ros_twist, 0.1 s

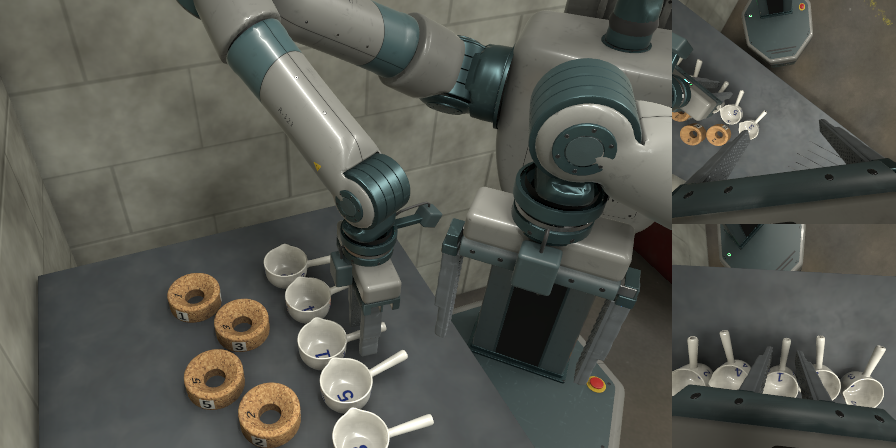R 473 -231 35, 0 0 -100, 77 63 0, 42. L 573 -36 234, 0 0 -100, 0 100 0, 128. Camera 983 -45 721, -68 -31 -66, -41 91 0

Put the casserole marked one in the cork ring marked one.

right_twist: {linear: {x: 0.005, y: 0.002, z: -0.001}, angular: {x: 0.00, y: 0.00, z: 0.00}}
right_gripper: {position: 0.002}
left_twist: {linear: {x: 0.000, y: 0.000, z: 0.000}, angular: {x: 0.00, y: 0.00, z: 0.00}}
left_gripper: {position: 0.128}
